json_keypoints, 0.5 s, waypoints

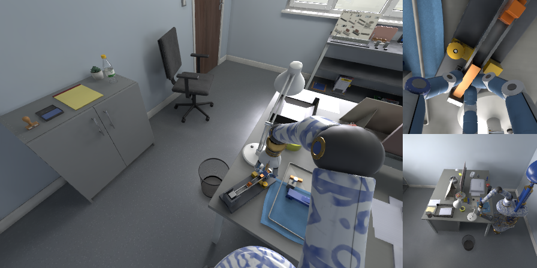R 525 168 69, -1 -3 -100, 45 89 -3, 12, tips 0 -18 147, 8 7 146, -10 7 145. Base. Head 31 46. Camera 9 193 764, 59 36 -72, 52 -85 0
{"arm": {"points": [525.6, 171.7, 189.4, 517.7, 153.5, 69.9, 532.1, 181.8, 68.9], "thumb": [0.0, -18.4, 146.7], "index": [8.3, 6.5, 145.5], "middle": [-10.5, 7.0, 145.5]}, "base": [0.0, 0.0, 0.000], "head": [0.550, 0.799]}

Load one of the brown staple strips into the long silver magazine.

{"arm": {"points": [527.4, 176.0, 187.9, 521.6, 161.6, 68.5, 530.7, 179.4, 67.5], "thumb": [0.0, -14.1, 144.9], "index": [7.6, 3.2, 144.7], "middle": [-10.0, 4.5, 144.7]}}
